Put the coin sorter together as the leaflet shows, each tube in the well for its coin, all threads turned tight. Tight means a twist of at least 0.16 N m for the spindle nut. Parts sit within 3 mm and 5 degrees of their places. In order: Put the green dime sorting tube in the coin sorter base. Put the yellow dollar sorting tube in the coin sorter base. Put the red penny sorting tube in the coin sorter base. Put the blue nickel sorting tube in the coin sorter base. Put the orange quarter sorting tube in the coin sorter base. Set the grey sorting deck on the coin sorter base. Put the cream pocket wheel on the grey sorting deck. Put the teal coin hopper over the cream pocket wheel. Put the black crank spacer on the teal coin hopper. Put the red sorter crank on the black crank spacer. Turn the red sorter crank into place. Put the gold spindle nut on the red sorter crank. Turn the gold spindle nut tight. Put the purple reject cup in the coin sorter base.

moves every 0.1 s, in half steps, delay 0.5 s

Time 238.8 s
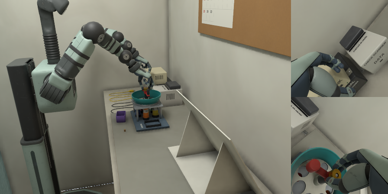C521 R495612574499600499598501518021t516522605i520555605m505558606r492534548e446532512 L493610646500600500402500483045t512490605i520432605m506432605r491466555e407543665

Rt499500500i500501500r500500502
Rt499500500i500502500r500500504
Rt499500500m500499499r500499505
Rt498503500i500496500m500495499r500500506
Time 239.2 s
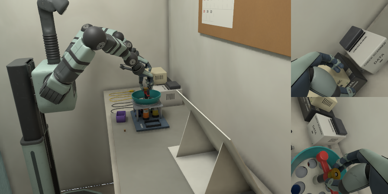C521 R496613573500600500575501567027t516519605i520558605m505561606r492534548e449535499 L493610646500600500402500483045t512490605i520432605m506432605r491466555e407543665

Rt498505500i500495500m500494500r500500504
Rm500495500
Rt500502500i500499500m500500499
R498500498t501508498i499497499m500499499r500500498
